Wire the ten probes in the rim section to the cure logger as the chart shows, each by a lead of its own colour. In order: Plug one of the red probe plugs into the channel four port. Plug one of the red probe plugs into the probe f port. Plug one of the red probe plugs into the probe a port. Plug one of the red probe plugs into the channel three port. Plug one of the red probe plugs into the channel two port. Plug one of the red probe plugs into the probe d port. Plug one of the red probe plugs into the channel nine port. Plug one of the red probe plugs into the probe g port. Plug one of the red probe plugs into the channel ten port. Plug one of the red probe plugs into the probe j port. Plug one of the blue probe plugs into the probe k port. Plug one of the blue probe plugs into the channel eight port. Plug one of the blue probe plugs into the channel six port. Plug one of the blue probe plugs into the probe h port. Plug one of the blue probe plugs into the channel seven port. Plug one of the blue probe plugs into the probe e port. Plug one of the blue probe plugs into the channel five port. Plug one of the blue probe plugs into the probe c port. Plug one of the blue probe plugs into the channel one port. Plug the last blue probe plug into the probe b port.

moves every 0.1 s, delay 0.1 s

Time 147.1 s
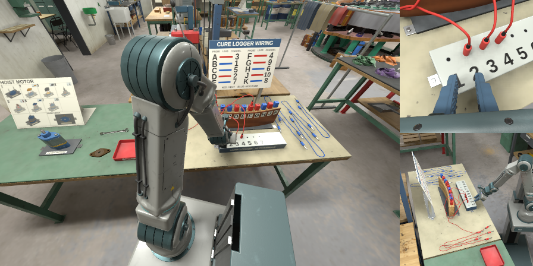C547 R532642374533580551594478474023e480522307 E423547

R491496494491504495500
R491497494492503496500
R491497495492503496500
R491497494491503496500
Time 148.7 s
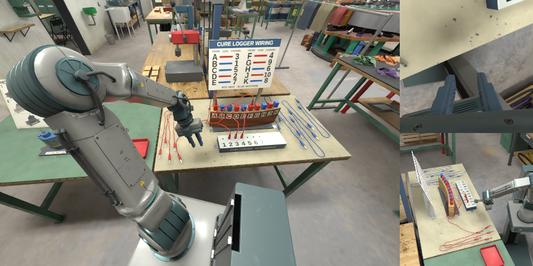C547 R491631356533591474594465497029e440527307 E423547

R464501491483494508500
R465508494483493509500
R470516500484492509500
R477524506484491508500
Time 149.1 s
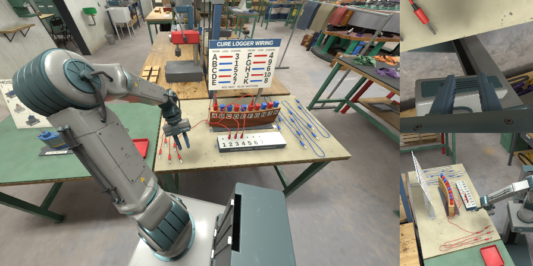C547 R476633354526586456596478514029e436531313 E423547

R484529511485490507500
R489531513486490507500
R493529513487490506500
R495527512487490505500
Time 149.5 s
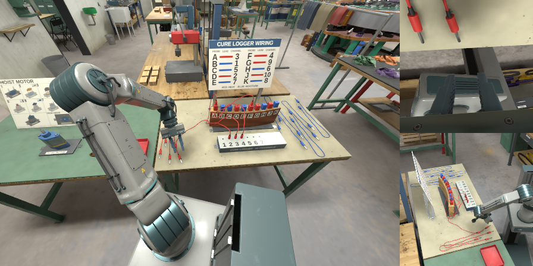C547 R471645359526577442594491532029e431544330 E423547

R495524511490492504500
R496520509493494503500e493523519
R498512506
R499505503499499501500
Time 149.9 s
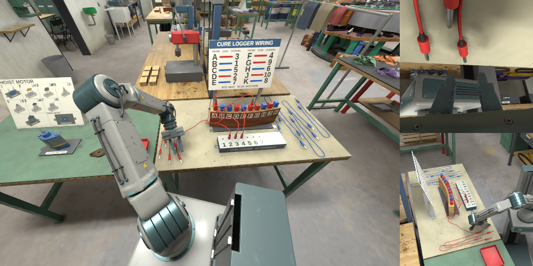C547 R469654363529571436591500541029e428554339 E423547

hold
hold
R499507499
R499515499
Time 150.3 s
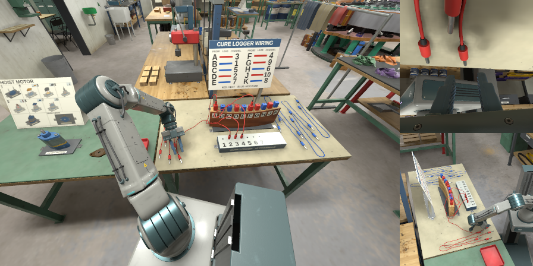C547 R469655363529571436591500541029e428555340 E423547

R499519500
R499518500
R500515500
R501511499
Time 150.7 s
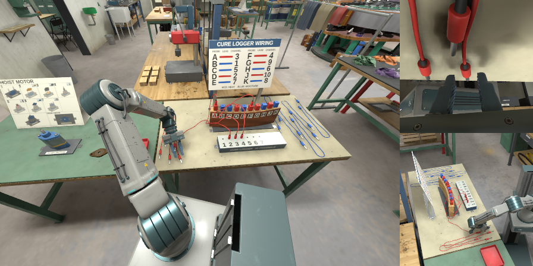C547 R469662363529571436591500541029e427560343 E423547

R500506500
hold
R500500500
R500500500500499500472
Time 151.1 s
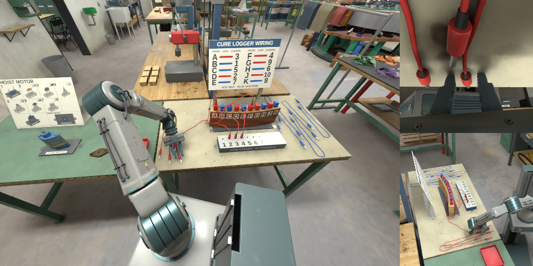C547 R469664363529571436591500541029e427561343 E423547

hold
hold
hold
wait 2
R501489498501501500500
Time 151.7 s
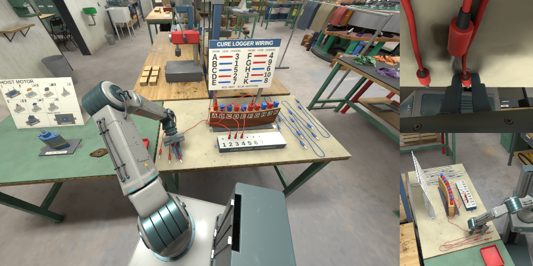C547 R469664363529571436591500542012e427561343 E423547

R502476496503501500500
R502463495508502501500
R503456494512504501500
R504451494515505502500
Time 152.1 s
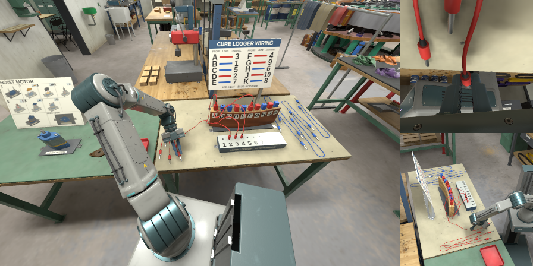C547 R470650361526578443592497538012e431547333 E423547

R506450495516505502500e521454450
R512451501516505502500
R520454508516505502500
R530461517517505502500
